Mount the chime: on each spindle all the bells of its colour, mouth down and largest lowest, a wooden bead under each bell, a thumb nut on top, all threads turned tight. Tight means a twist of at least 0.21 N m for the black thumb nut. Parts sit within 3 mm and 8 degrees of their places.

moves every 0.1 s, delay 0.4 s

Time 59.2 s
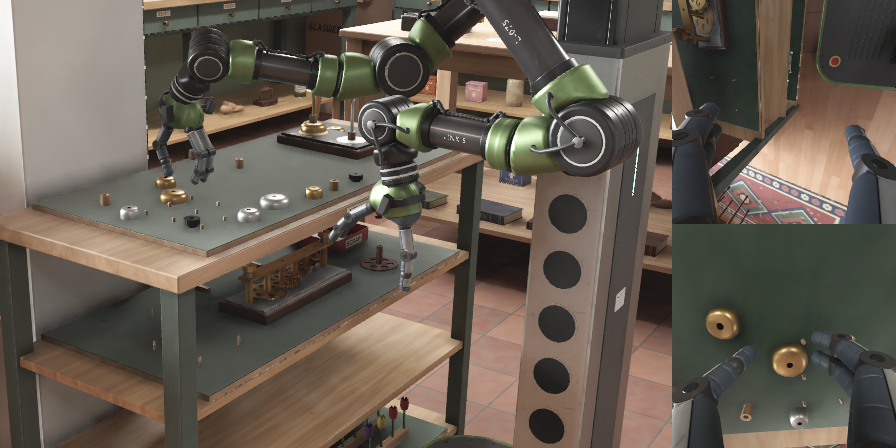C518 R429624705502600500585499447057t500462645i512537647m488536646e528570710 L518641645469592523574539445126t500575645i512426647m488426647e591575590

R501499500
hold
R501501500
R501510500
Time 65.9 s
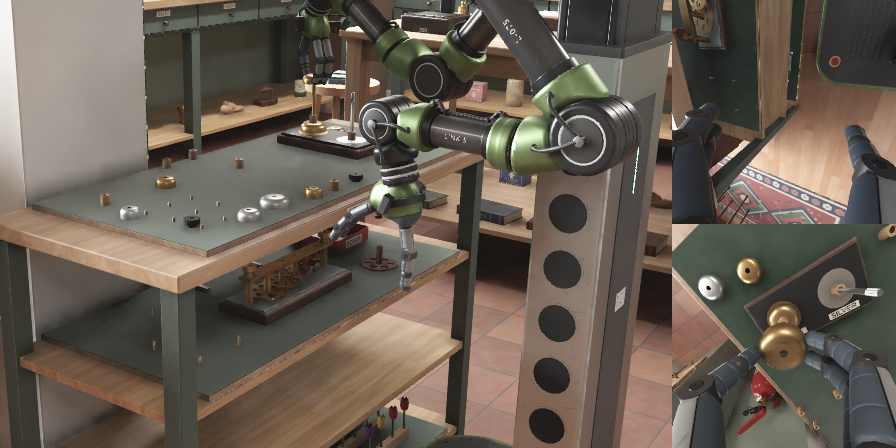C518 R489597820500600500548500412044t500468645i512530647m488528647e556585757 L518641645469592523574539445126t500575645i512426647m488426647e591574590

R501536499
R501532499
R501526499t500505499i500496499m500495499
R500516499500500500500t500502500i500499500m500498500
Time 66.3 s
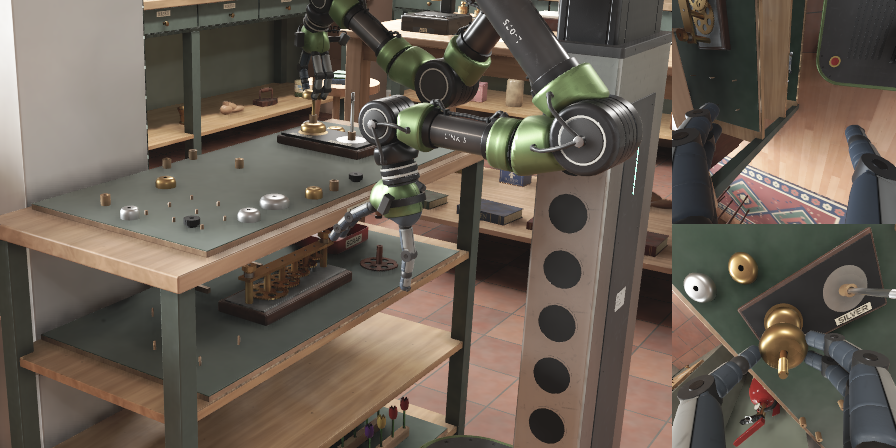C518 R489608820500600500548500412044t500468645i512530647m488528647e559588755 L518641645469592523574539445126t500575645i512426647m488426647e591574590

R501509499t500499500i500501500m500501500
Rt500498500i500502500m500502500
Rt500497500i500503500m500504500
Rt500496500i500505500m500505500
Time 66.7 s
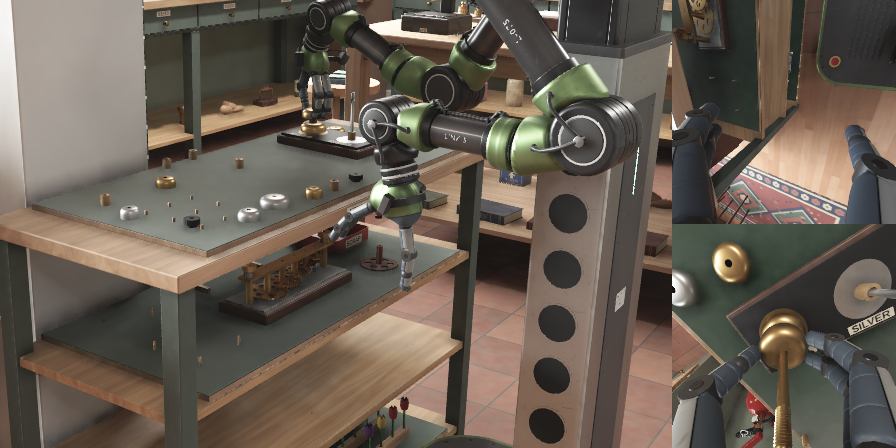C518 R489617820500600500548500412045t500468646i512530647m488528647e561589753 L518641645469592523574539445126t500575645i512426647m488426647e591574590

Rt500496500i500504500m500506500
Rt500499500
hold
R502494500t500509500i500491500m500490500
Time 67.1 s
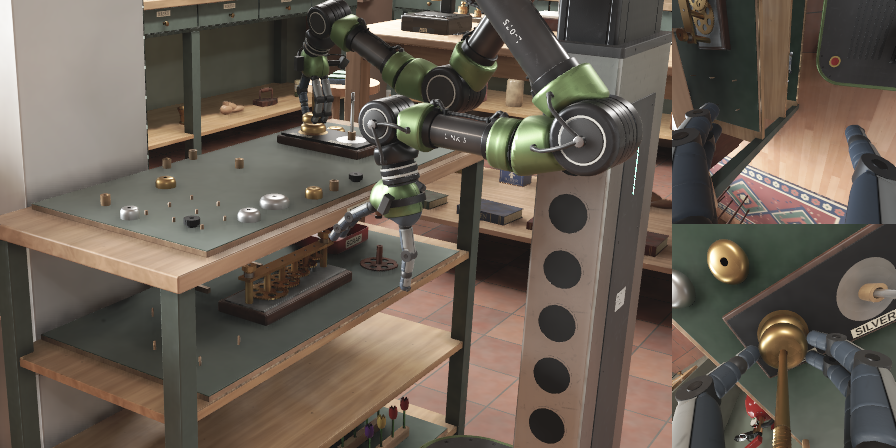C518 R489618820500600500548500412051t500464646i512533647m488532647e561590753 L518641645469592523574539445126t500575645i512426647m488426647e591574590

R504485501t500512500i500488500m500488500
R513477506500501500500t500512500i500488500m500487500
R527472513t500503500i500499500m500498500
R541471519500502500500t500505499i500496499m500496499
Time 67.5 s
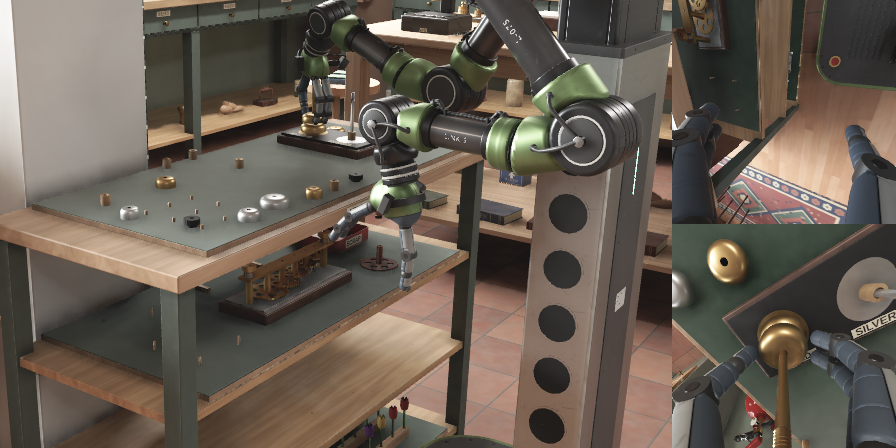C518 R489618820500600500548500412052t500465646i512534647m488534647e561590753 L518641645469592523574539445126t500575645i512426647m488426647e591575590

R551474522500503500500t500504500i500496500m500496500
R553481514500503500500t500505500i500495500m500495500
R549491500t500501500i500499500m500499500
R544503480500502500500t500504499i500497499m500497499
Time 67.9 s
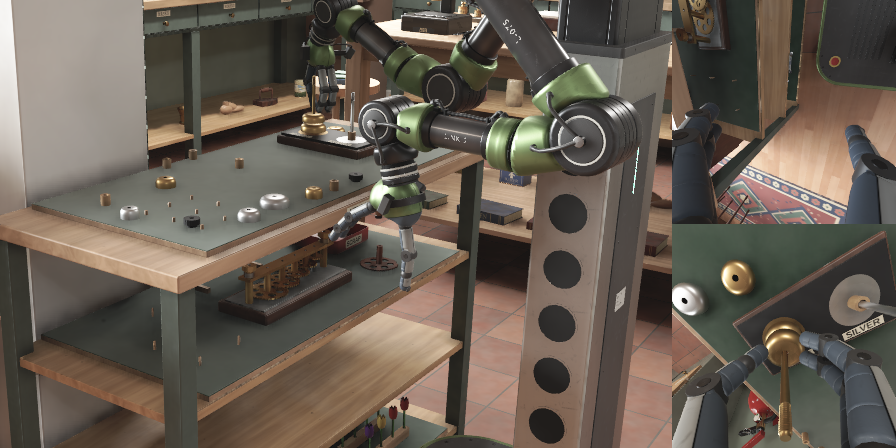C518 R496610824500600500547500412033t500475646i512525647m488524647e563589755 L518641645469592523574539445126t500575645i512426647m488426647e591574590

R541516460500503499500t500501500i500498500m500499500
R541526446500503499500t500503499m500497499
R541533438500504499500t500505498i500496499m500495499
R543534438500504500500t500499500i500499500m500501500
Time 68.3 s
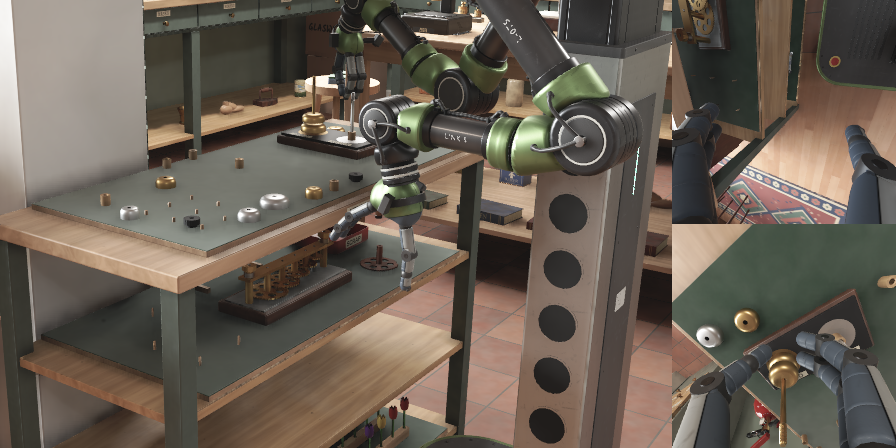C518 R512606826499600500545500410024t500479645i512521646m488520647e570593754 L518641645469592523574539445126t500575645i512426647m488426647e591575590

R544533444t500498501m500502501
R541527455500502500500
R534520468
R524512480
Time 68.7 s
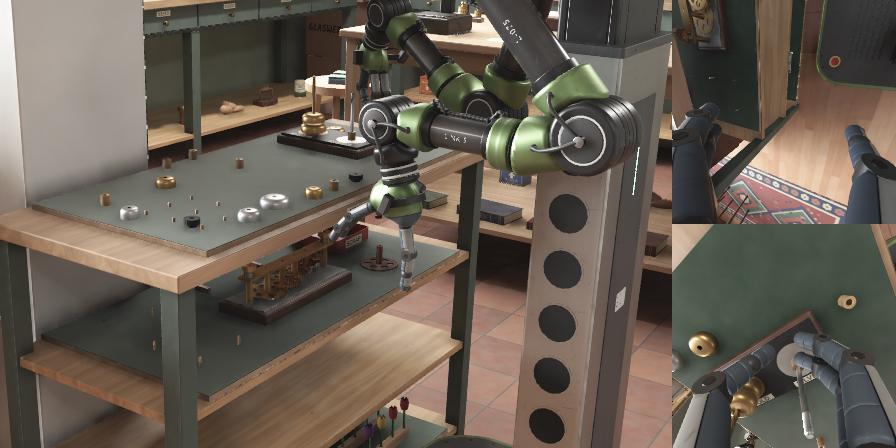C518 R526616808500600500541500409017t500483644i512518646m488517646e585601737 L518641645469592523574539445126t500575645i512426647m488426647e591575590

R513507490499501500500
R506503496
hold
hold
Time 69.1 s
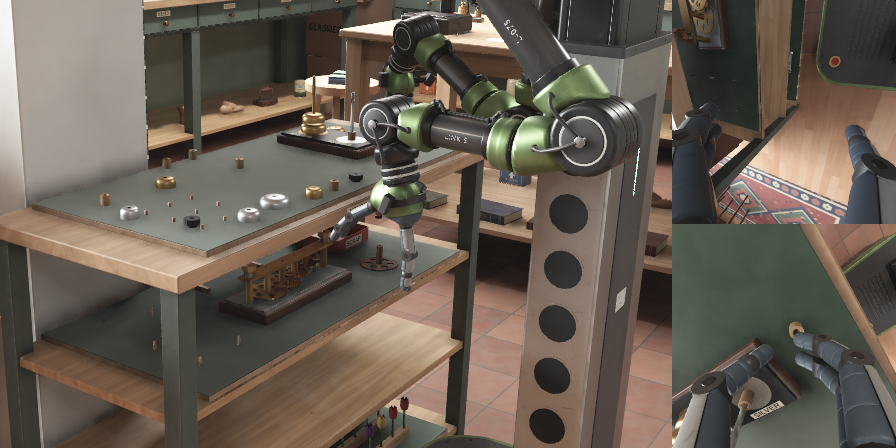C518 R538623796500600501539501408022t500480645i512518646m488519647e599603723 L518641645469592523574539445126t500575645i512426647m488426647e591575591

hold
R500511500
R500520500500500499500
R500522499
R500516499t500504500i500496500m500495500
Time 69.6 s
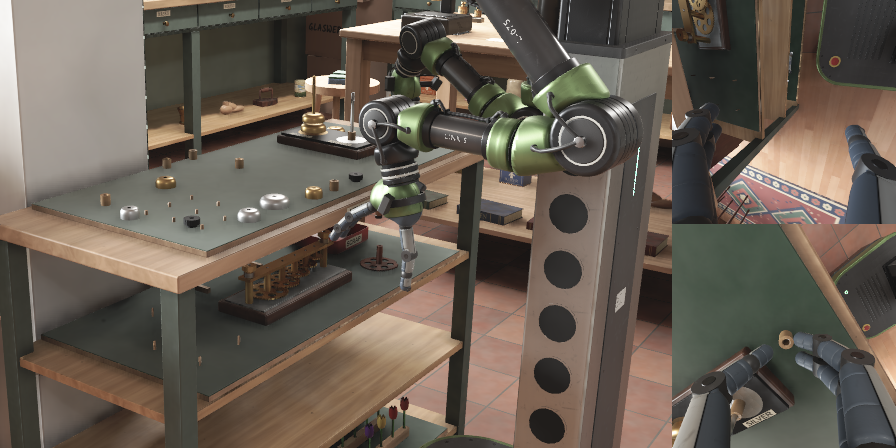C518 R539624795500600500539500408022t500480645i512518646m488519647e600603721 L518641645469592523574539445126t500575645i512426647m488426647e591575590

R500509500t500505500
Ri500495500m500494500
R500502500t500505500i500495500m500494500
Rt500505500i500495500m500494500
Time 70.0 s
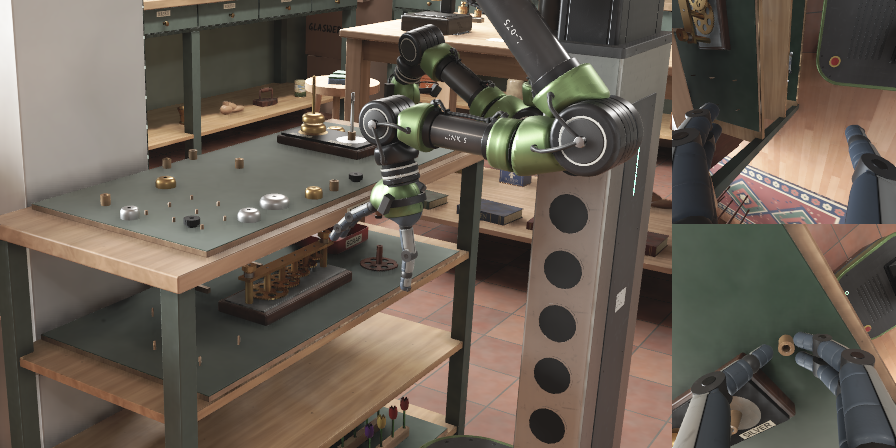C518 R539629795501600500539499408022t500480645i512518646m488519647e601603720 L518641645469592523574539445126t500575645i512426647m488426647e591575590

Rt500499500i500495500m500499500
Rt500502499i500499499m500497498
R500496500t500506497i500497498m500495497
R500491500t500506498i500499499m500496498
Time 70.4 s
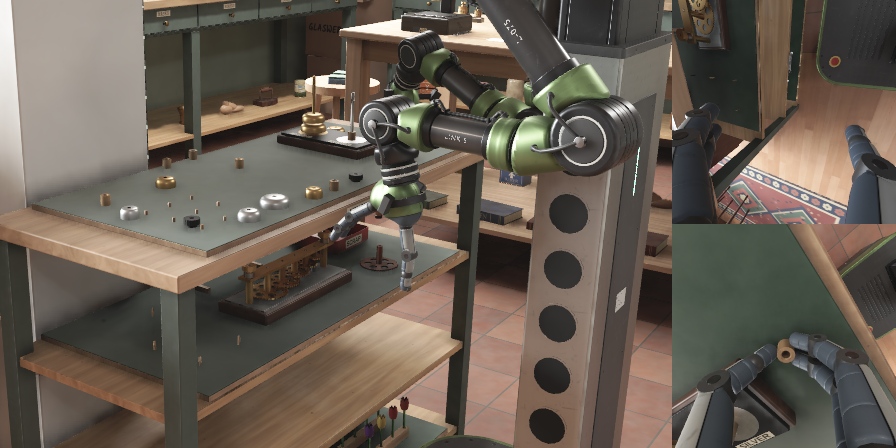C518 R539631795501600500539500408010t500485646i512513647m488513647e601603720 L518641645469592523574539445126t500575645i512426647m488426647e591575590

R500482500i500498499
R499474500i500497499
R496461502
R490450505500499500500m500495499
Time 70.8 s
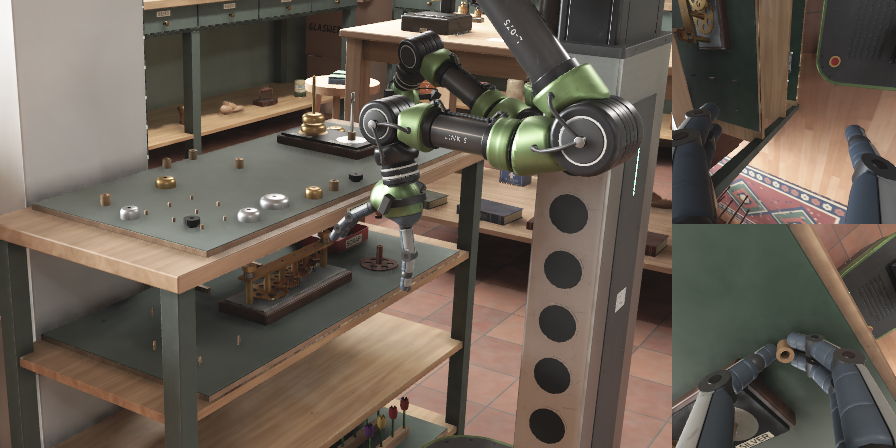C518 R539631795501600500539500408009t500486645i512512646m488512646e601603720 L518641645469592523574539445126t500575645i512426647m488426647e591575590

R479442512500498500500
R467439518500497500500
R457441524500496500500
R451445527500496500500i500496499m500495498
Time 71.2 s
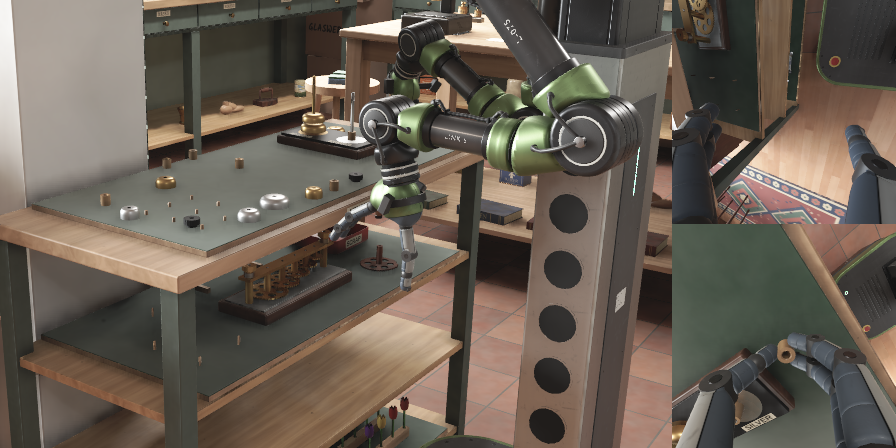C518 R539622796500600500539500408009t500486645i512512646m488512647e597603724 L518641645469592523574539445126t500575645i512426647m488426647e591575590

R447449529
R444453530500497500500
R440460532500497500500
R438469533500496500500
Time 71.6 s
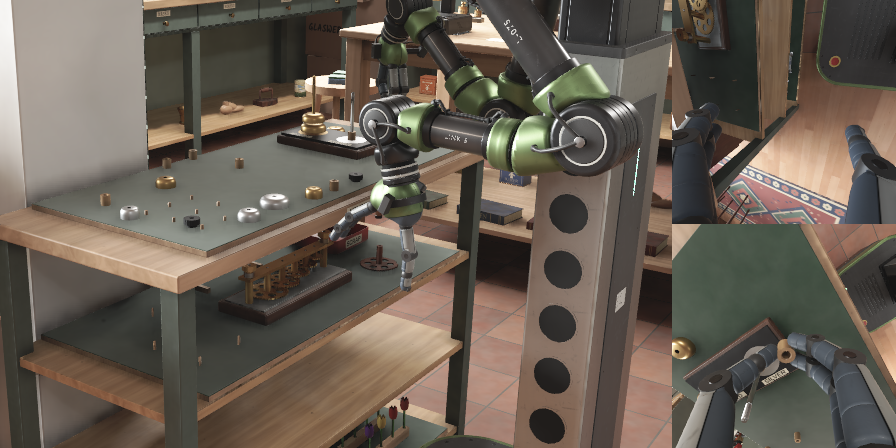C518 R528603801500600500542500409009t500486645i512512646m488512647e580599740 L518641645469592523574539445126t500575645i512426647m488426647e591575590

R441483532
R447496528500497501500
R460507521
R473512514
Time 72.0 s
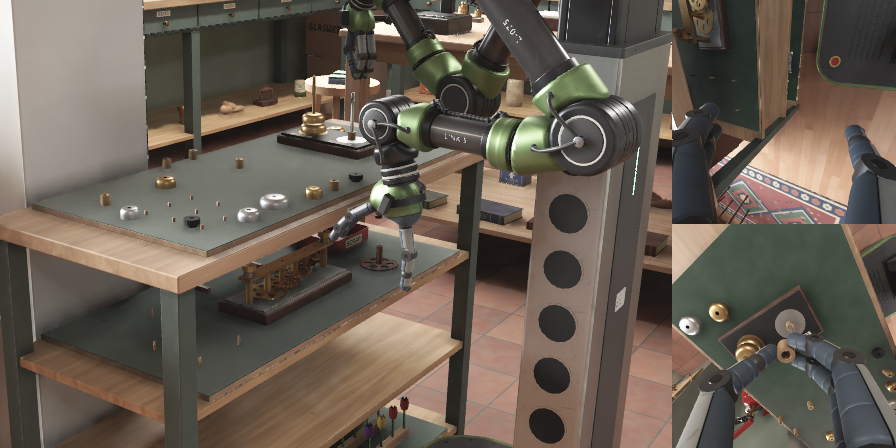C518 R509588811501600500545499411009t500486645i512512646m488512647e562589755 L518641645469592523574539445126t500575645i512426647m488426647e591575590

R486510508
hold
hold
hold
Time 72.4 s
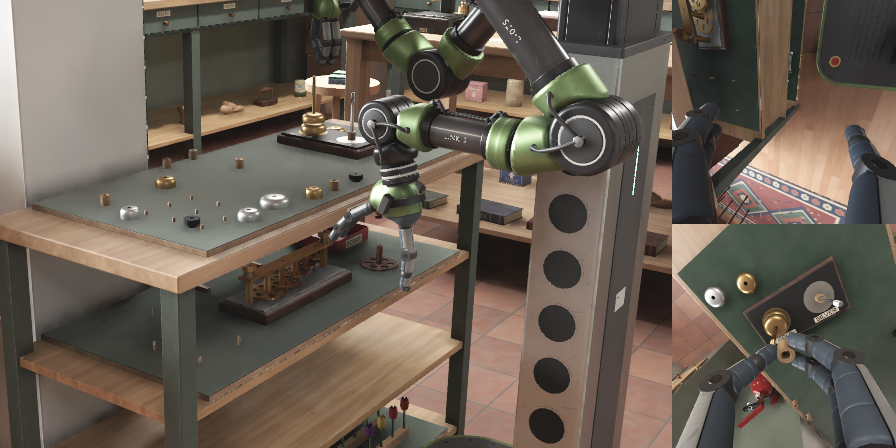C518 R492587820501600499548499412009t500486645i512512646m488512647e553582760 L518641645469592523574539445126t500575645i512426647m488426647e591574590

hold
R501500499
hold
R501500499
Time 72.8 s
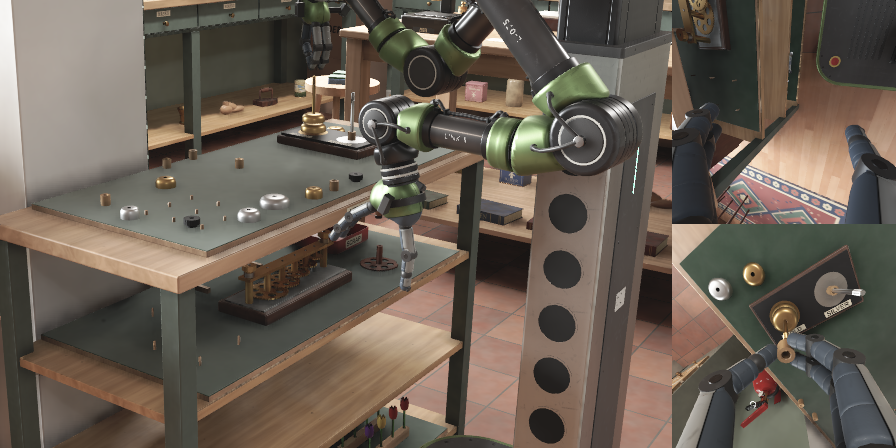C518 R489589821501600500548499412009t500486645i512512646m488512647e552581761 L518641645469592523574539445126t500575645i512426647m488426647e591574590

R501504499499500500500
R501508499
R501511499
R501511499499500500500
R501515499
R501520499
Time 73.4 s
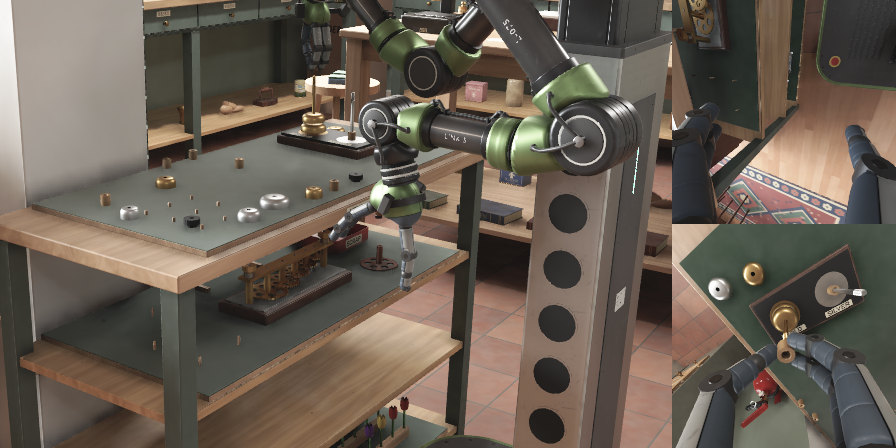C518 R489590821501600499548499412009t500486645i512512646m488512647e553582760 L518641645469592523574539445126t500575645i512426647m488426647e591574590

R501527499
R501532499
R500536500
R501537499
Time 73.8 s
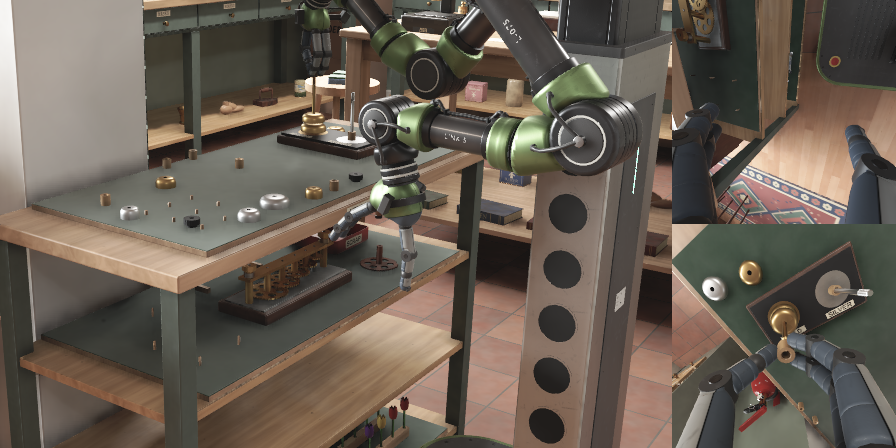C518 R489594821501600498548498412009t500486645i512512646m488512647e554583759 L518641645469592523574539445126t500575645i512426647m488426647e591574590

R501532500
R501526499t500504499i500497499m500497499
R501516499t500501500i500499500m500499500
R501509499t500499500i500501500m500501500
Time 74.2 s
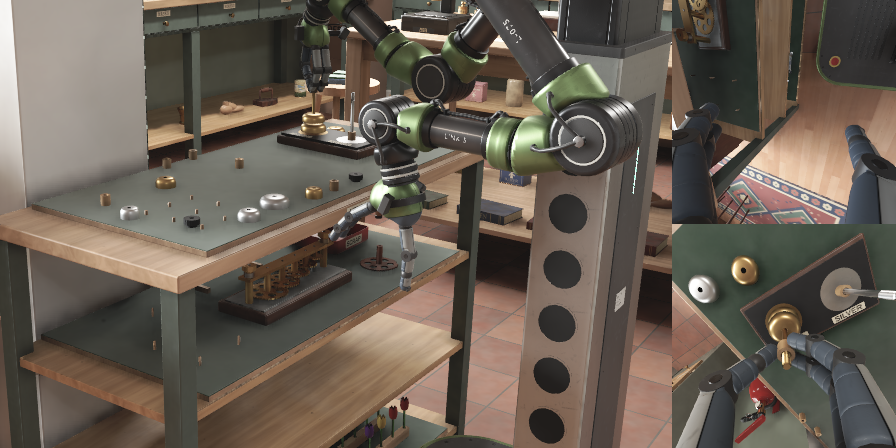C518 R489605821501600498548498412009t500486645i512512646m488512647e557586757 L518641645469592523574539445126t500575645i512426647m488426647e591574590

Rt500498500i500502500m500502500
Rt500497500i500504500m500503500
Rt500496500i500505500m500504500
Rm500505500
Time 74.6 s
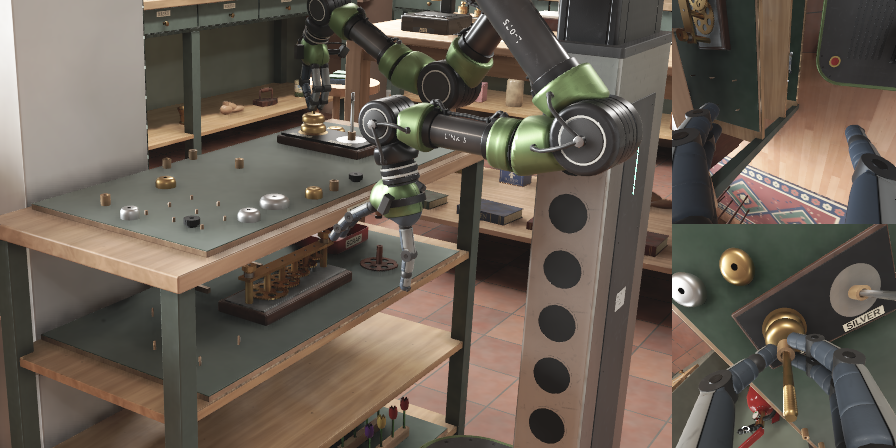C518 R489613821501600498548498412010t500486646i512512647m488512647e559588755 L518641645469592523574539445126t500575645i512426647m488426647e591574590

Ri500503500
hold
R501495500t500493500i500507500m500507500
R504486501t500485500i500515500m500515500
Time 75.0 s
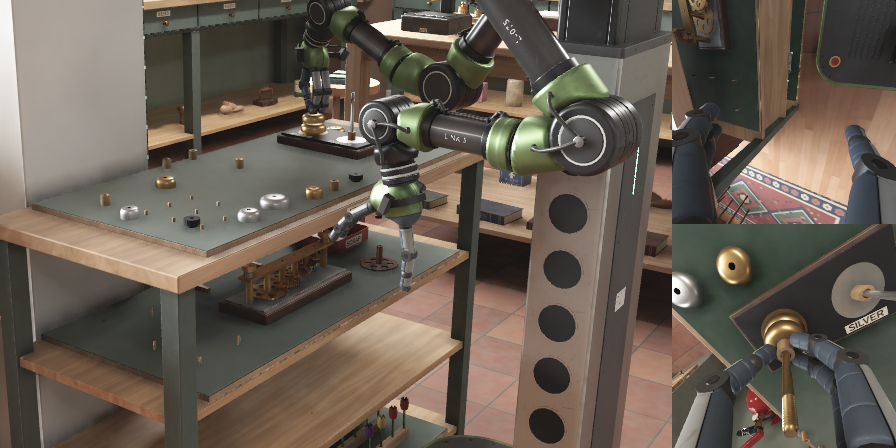C518 R489614821501600498548498412017t500482646i512516647m488516647e560588755 L518641645469592523574539445126t500575645i512426647m488426647e591575590

R510481506t500486500i500514500
R518483513500501500500
R524495523500502500500
R526512534500502500500
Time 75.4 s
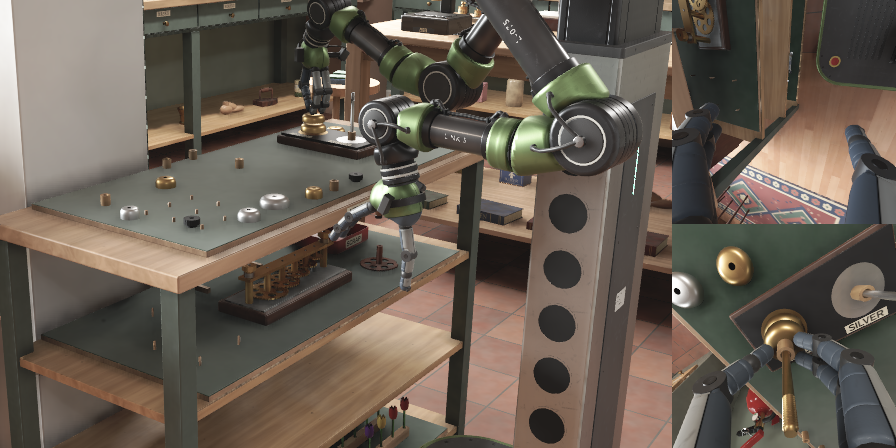C518 R489613821501600498548498412027t500477646i512521647m488522647e559588755 L518641645469592523574539445126t500575645i512426647m488426647e591575590

R524528541501503500500
R521539544501503500500
R517539539501503500500
R514532531
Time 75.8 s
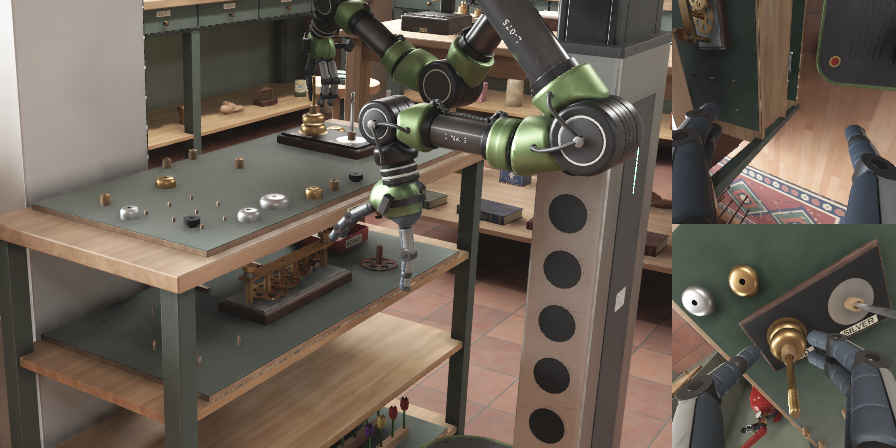C518 R495609826501600498547498412050t500466646i512533647m488533647e561587758 L518641645469592523574539445126t500575645i512426647m488426647e591574590

R511520520
R507510510
R503504504
hold
